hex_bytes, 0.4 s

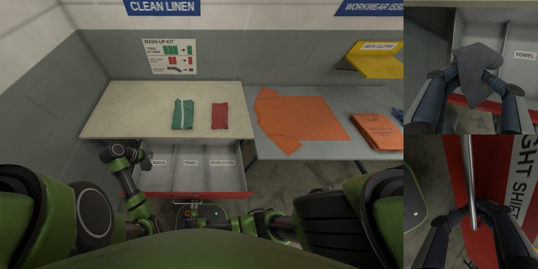R -45 977 94, 1 64 77, 0 -77 64, 0, tips 0 -1 143, 12 4 145, -12 4 145. L -343 734 309, -20 92 33, 98 20 4, 11, tips 0 21 144, 12 -8 145, -12 -6 145. Base. Camera 1707, 0 84 54, 100 0 0

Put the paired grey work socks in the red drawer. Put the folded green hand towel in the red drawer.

8078027FD800800800DBF8006338A880097C87480096D86C73387FA3C7266867F2FFF800800800800800800800800800800800800
